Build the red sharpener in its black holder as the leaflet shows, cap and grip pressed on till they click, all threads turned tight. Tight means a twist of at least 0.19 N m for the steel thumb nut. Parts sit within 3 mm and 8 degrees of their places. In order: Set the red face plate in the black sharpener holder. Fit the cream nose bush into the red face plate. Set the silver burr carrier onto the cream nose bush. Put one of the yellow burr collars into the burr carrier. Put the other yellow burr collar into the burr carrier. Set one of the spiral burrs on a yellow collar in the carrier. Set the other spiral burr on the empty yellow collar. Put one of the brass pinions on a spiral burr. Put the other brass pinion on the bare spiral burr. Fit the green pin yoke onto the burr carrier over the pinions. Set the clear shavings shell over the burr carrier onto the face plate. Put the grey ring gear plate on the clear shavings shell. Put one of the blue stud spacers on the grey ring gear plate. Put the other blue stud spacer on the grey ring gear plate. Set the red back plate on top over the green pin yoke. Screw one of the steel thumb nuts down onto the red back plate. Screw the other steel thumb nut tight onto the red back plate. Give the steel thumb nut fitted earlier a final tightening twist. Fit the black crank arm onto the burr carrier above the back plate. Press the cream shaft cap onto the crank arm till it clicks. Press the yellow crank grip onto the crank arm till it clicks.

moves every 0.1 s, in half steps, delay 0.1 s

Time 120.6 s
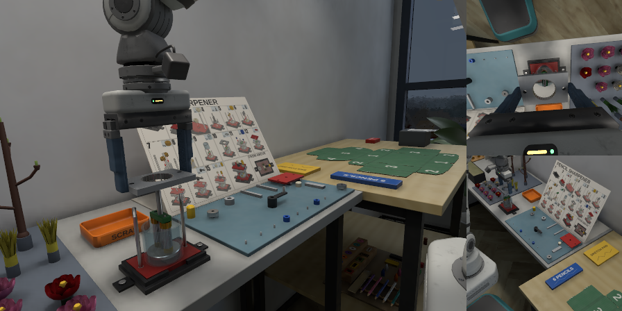C511 R470529348500600500429500430093e553431333

hold
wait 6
R500508500
R500520500
R500524500
R500522500
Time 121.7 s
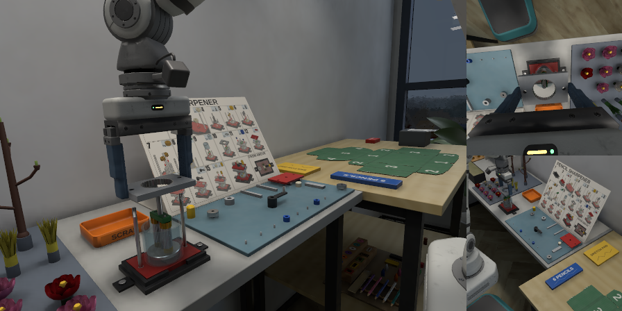C511 R470532348499600500429500430093e551431333

R500516500
R500512500
R500512500
R502514499
R502512501
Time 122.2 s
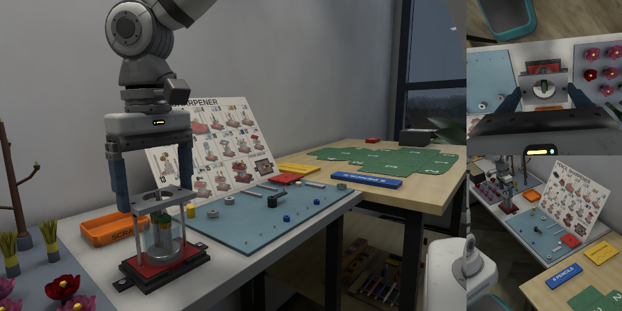C511 R470536348499600500429500430093e549432334

R502510501
R500506500
R499504498
R499504498
R500508500
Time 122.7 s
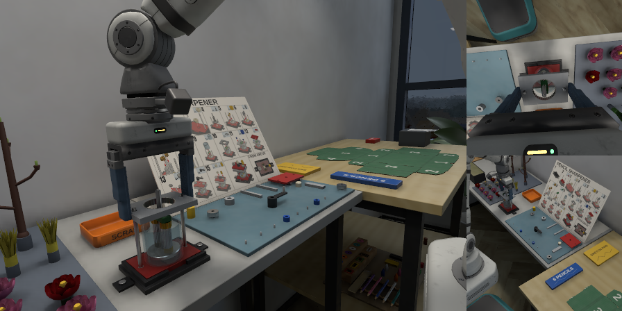C511 R470539348499600500429500430093e548432334

R500514500
R500518500
R500516500
R500512500
R500510500
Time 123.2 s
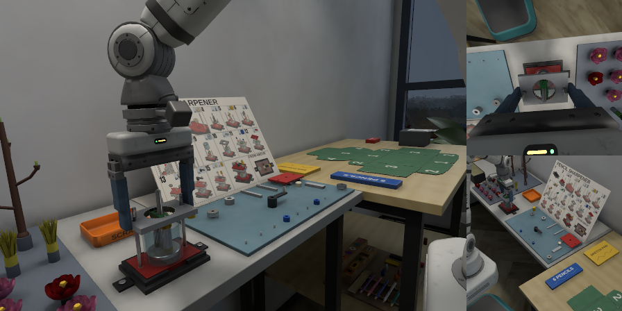C511 R470542348499600500429500430093e546433334

R502510501
R502508501
hold
hold
hold
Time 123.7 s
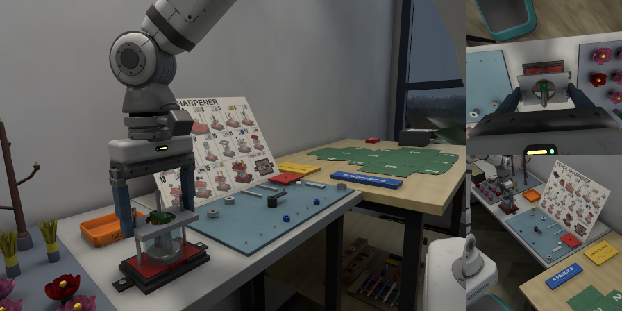C511 R470545348499600500429500430093e545434334

R500500500500500500510
R500500500500500500509
hold
hold
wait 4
R500472500
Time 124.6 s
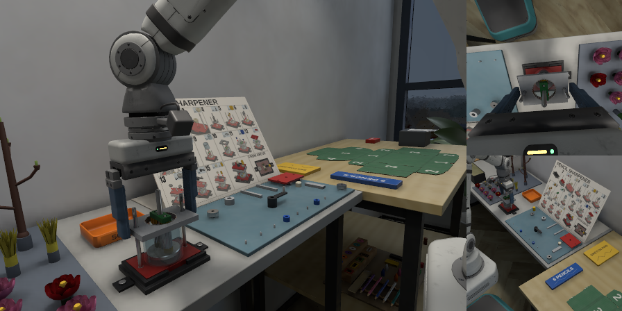C511 R470545348499600500429500430102e545434334

R500444500
R508418502
R516412509
R546442529
R575486548500500500460
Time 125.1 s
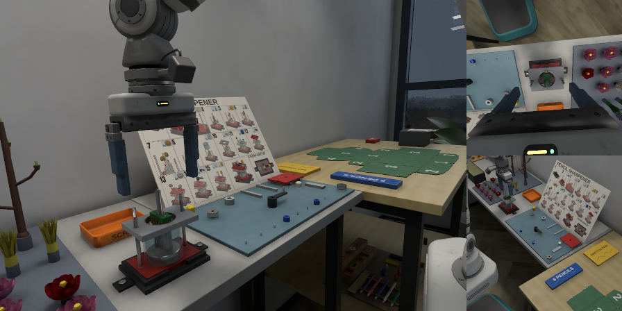C511 R473528349499600500429499430102e554430333

R589520557500500500460
R590534555500500500460
R591540553501500498460
R590540555501500498460
R588542554501500498460
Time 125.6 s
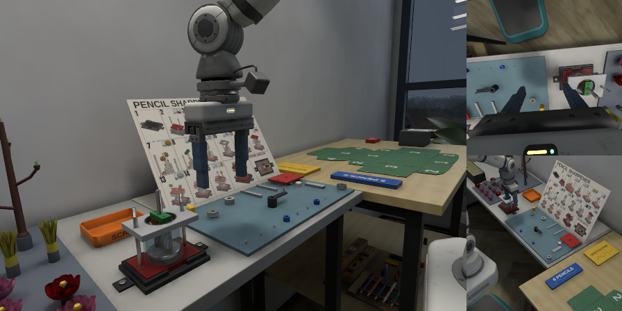C511 R497535363499600500429499430072e568426335

R587542552501500498460
R581540550502500501468
R574540546
R560544535
R544544526501500498500
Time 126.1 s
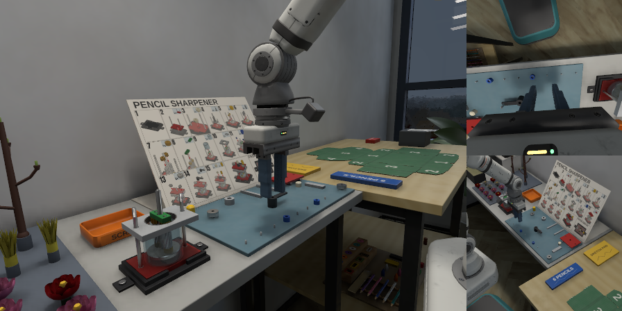C511 R518546376498600500429499430027e575424337

R526542516
R514538510
R505522504
hold
hold
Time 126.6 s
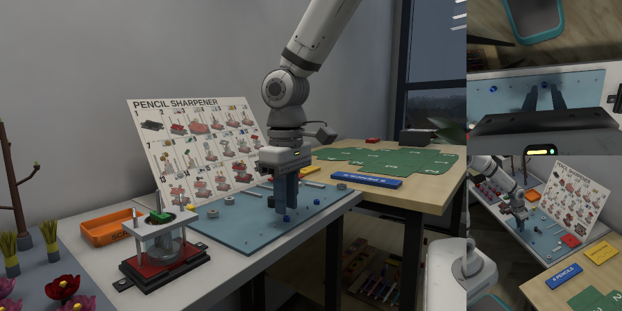C511 R523555379499600500429500430027e571426342

R500500500
hold
R500500500
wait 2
R500512500
R500524500
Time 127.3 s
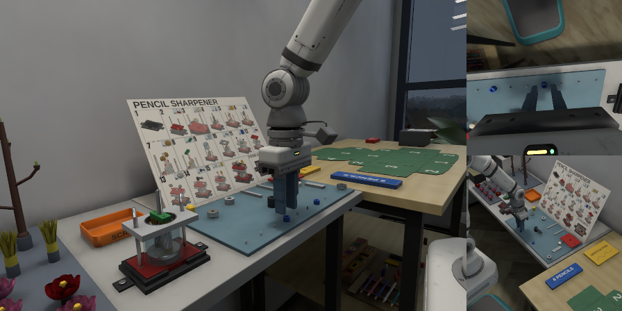C511 R523555379499600501429500430027e571426342

R500526500
R500520500
hold
R500504500
hold
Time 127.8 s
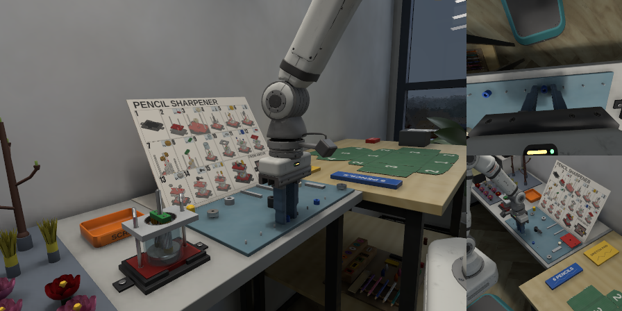C511 R523560379499600501429500430027e567427345

R502500499500500500473
hold
hold
hold
hold
hold
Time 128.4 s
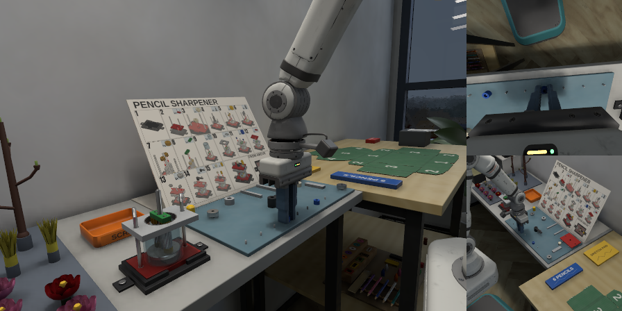C511 R524560379499600501429500430012e568427345

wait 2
R498480499
R496458499
R486436492
R472426483
R453426469
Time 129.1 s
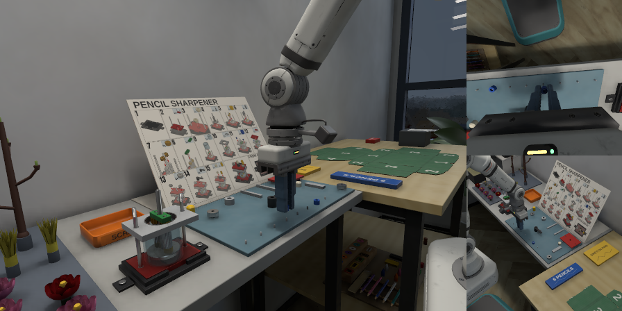C511 R522552378499600501429500430012e573425340

R438434458
R423448449
R418462446
R414472445
R413476442
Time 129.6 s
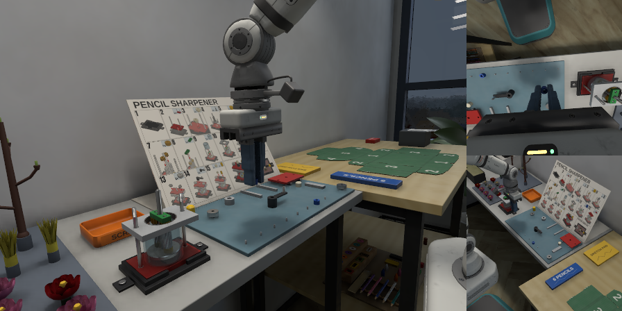C511 R505536367500600501429501430012e574424334

R413480442
R413480442
R413480444
R416482445
R427488451
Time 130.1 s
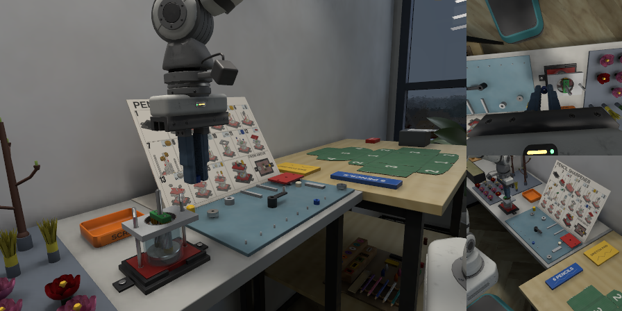C511 R481530352500600501429500430012e561428333

R438494458
R448502465
R458512473
R474522482
R488528492
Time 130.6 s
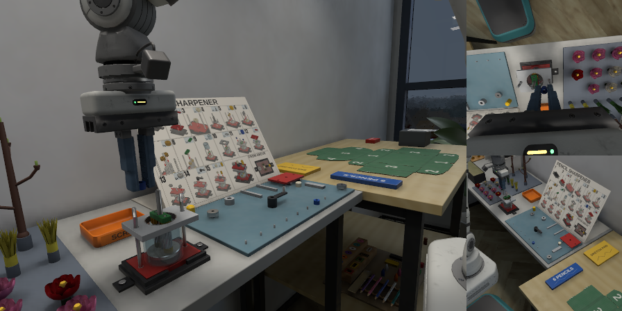C511 R465529342500600501429500430012e549432331

R495520496
hold
hold
hold
hold
hold
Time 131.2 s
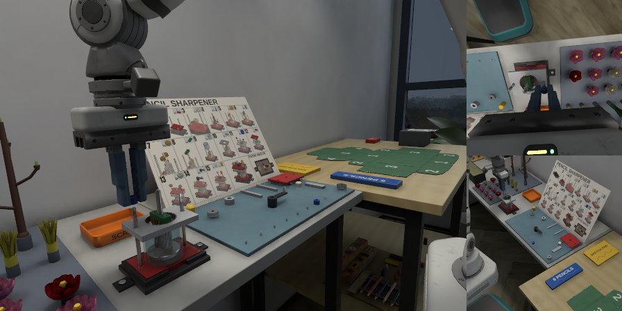C511 R463533341499600500429500430012e546434331

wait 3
R500504500
R500508500
R502510501
R502510501
R500512500
R500514500
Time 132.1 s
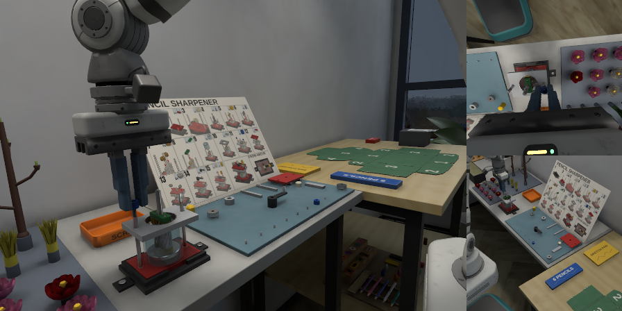C511 R464535341499600500429500430012e545434331

R500514500
R502510501
R500506500
R497504497
R499506498
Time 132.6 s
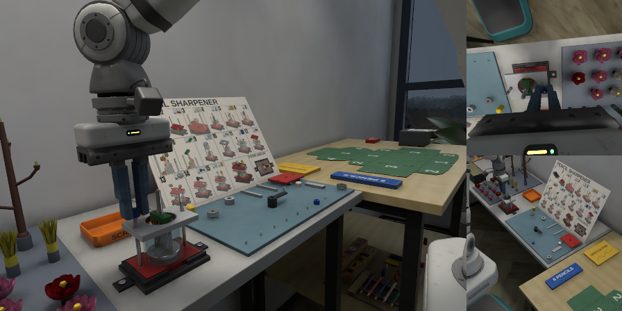C511 R464538341499600500429500430012e544434332

R500508500
R502510501
R502514501
R500514500
R500510500
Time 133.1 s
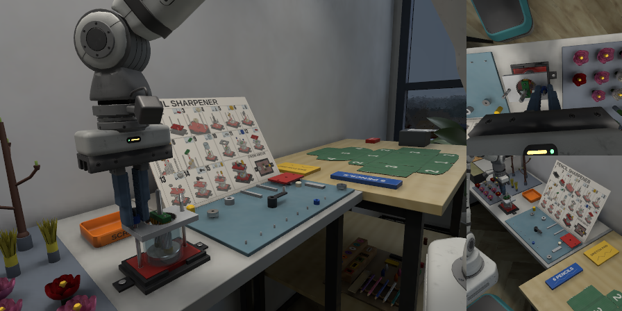C511 R463541341499600500429500430012e543435332

R500504500
hold
hold
R500500500500500500510
hold
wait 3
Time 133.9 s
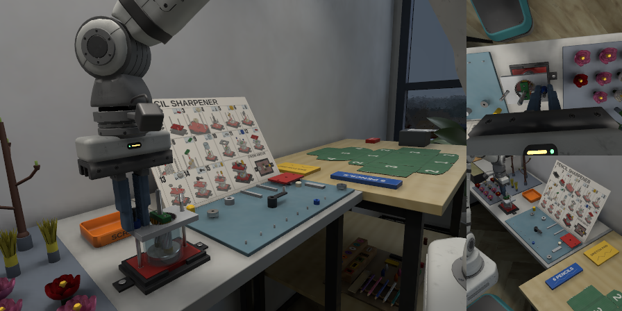C511 R463542341499600500429500430013e542436332

hold
hold
hold
R500476500
R502448501
R512426508
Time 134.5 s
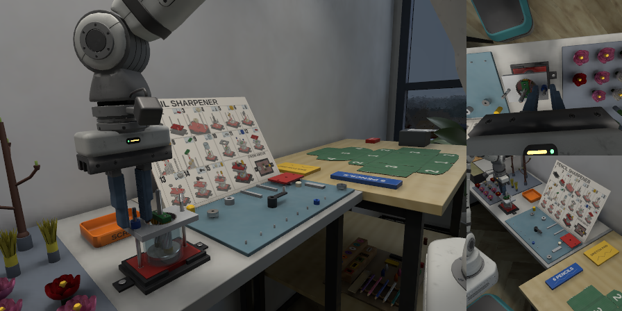C511 R463539341499600500429500430022e543435332

R524420518500500500504
R547440537
R569468555
R579496562
R582516561
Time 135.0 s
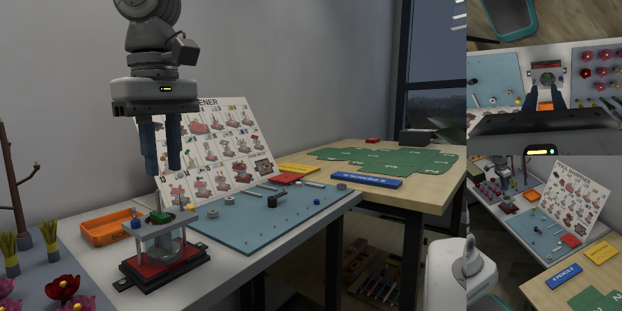C511 R475525350499600500429499430026e557429333

R582528561
R579532562
R578534561
R578536559
R578536559
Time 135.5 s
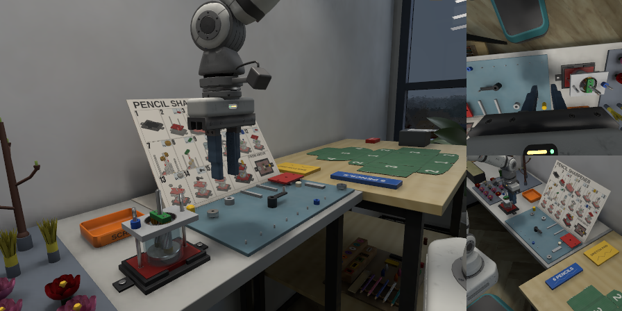C511 R497533366499600500429499430026e569425335

R578536559
R578536559
R580536560
R580536560
R578536559
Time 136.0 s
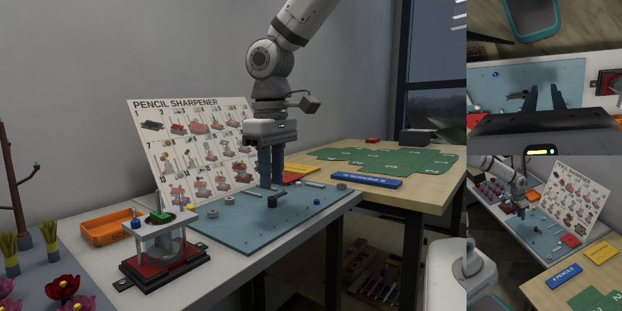C511 R519543381499600500429499430026e575425338

R578536559
R578536559
R571532555
R563528548
R545522537
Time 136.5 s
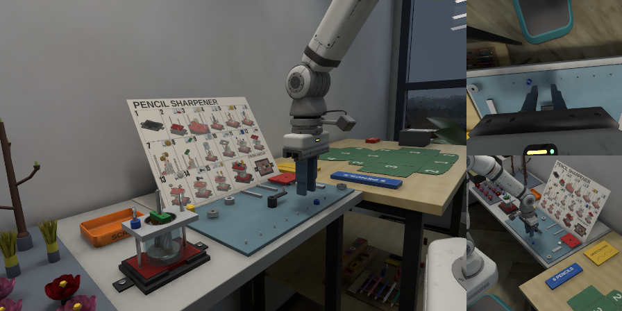C511 R539552396499600500429499430026e577425345

R530514526
R515506513
hold
hold
hold
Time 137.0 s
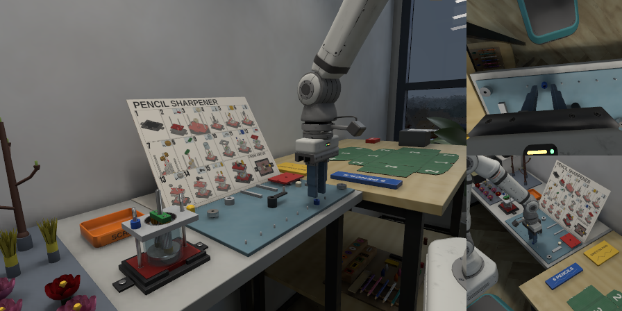C511 R545555400499600501429500430026e577426349

hold
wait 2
R500512500
R500524500
R500526500
R500520500
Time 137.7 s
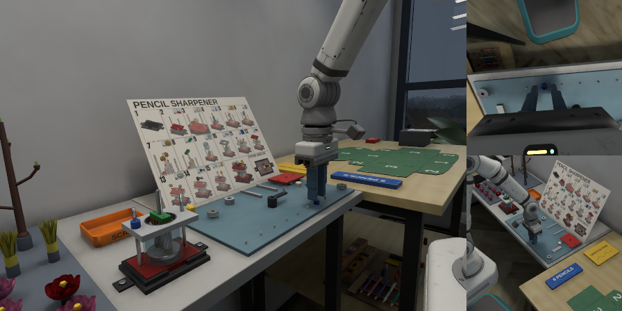C511 R545557400499600501429500430026e576427351

R500510500
hold
R500500500
R500500500500500500474
hold
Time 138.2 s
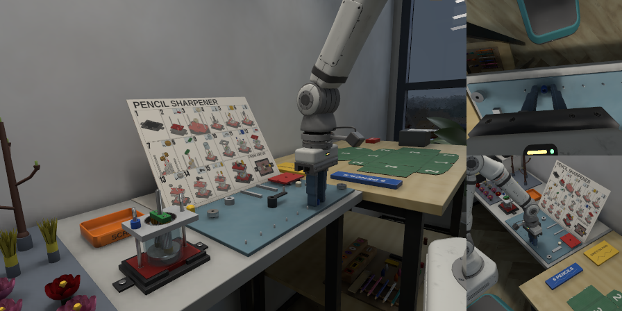C511 R545560400499600501429500430026e575428353

hold
hold
hold
hold
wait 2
R500480500
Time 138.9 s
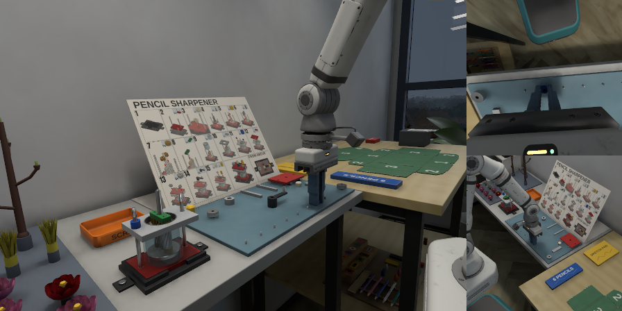C511 R545560401500600501429500430012e575428353

R497456497
R483434487
R468426476
R447430463
R431440452
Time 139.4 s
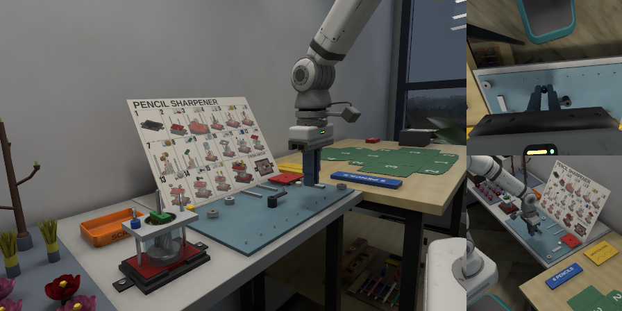C511 R540546397500600501429500430012e579425343

R419456444
R414468440
R410478439
R410484437
R410488437
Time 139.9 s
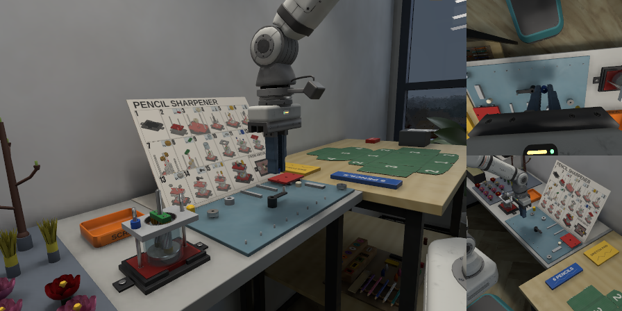C511 R517536382500600501429501430012e579424336

R409488437
R409488437
R410488437
R412488440
R417490443
